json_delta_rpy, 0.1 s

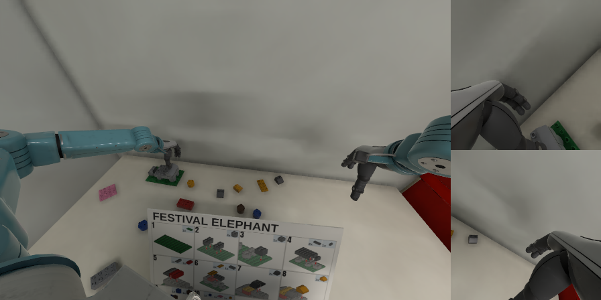R 526 -178 259, 0 0 -100, 100 0 0, 96, tips 15 -12 123, 21 106 124, 4 106 125. L 516 456 92, 0 0 -100, -98 -21 0, 60, tips 15 -9 124, 24 -84 125, 7 -84 125. Base. Camera 148 34 586, 70 30 -65, 40 -92 0

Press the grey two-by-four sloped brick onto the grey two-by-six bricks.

{"left": {"position": {"x": 1.5, "y": 0.9, "z": -4.0}, "grip": 0.61, "thumb": {"thumb_x": -1.0, "thumb_y": 2.3, "thumb_z": -0.2}, "index": {"index_x": 1.3, "index_y": -1.8, "index_z": 0.0}, "middle": {"middle_x": -1.0, "middle_y": -1.8, "middle_z": 0.0}}}
